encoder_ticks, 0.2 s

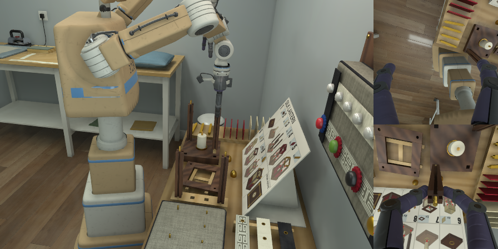R joints 117 9 -119 90 -66 27 97, 416 -141 221, 0 -1 -100, 30 95 -1, 16, tips 0 -17 145, 0 15 146. L joints 141 5 -135 77 -66 57 -117, 434 189 380, 0 0 -100, 0 -100 0, 126, tips 0 75 146, 0 -74 147. Torso joints 597. Base. Camera 128 -1153 668, 15 89 -43, 99 -15 3
3384,2150,696,3069,1294,2352,3152,16,0,-17,145,0,15,146,3655,2107,514,2929,1293,2697,722,126,0,75,146,0,-74,147,597,0,0,2048

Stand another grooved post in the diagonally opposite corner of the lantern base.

3376,2154,694,3076,1301,2338,3149,1,0,-2,139,0,-6,136,3655,2107,513,2929,1293,2698,722,126,0,75,146,0,-74,147,597,0,0,2048
